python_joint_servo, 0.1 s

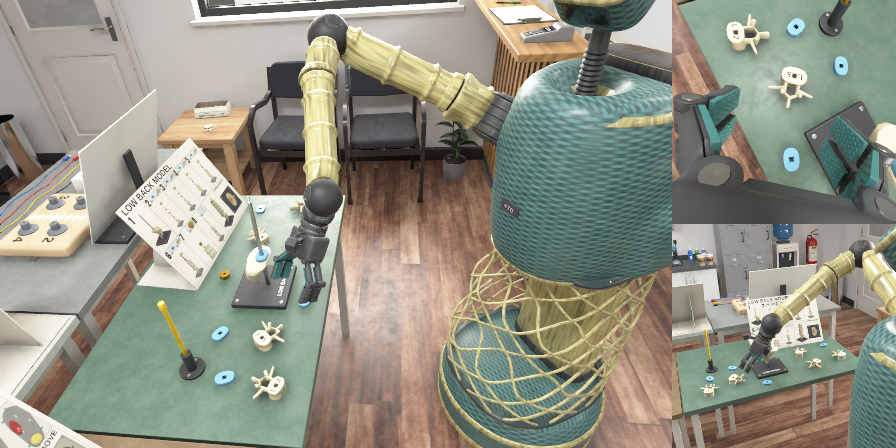R joints 124 33 48 117 74 44 72, 752 -69 127, 48 16 -86, 32 -95 0, 100. Torso joints 525. Base. Camera 885 669 860, -26 -76 -60, -92 38 -8
arm.servo_j([2.159, 0.580, 0.836, 2.047, 1.292, 0.774, 1.250])
arm.gripper.move(0.100)
torso.move(0.525)
base.move(0.000, 0.000, 0.000)

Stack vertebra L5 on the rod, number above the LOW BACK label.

arm.servo_j([2.118, 0.505, 0.870, 1.891, 1.593, 0.837, 0.992])
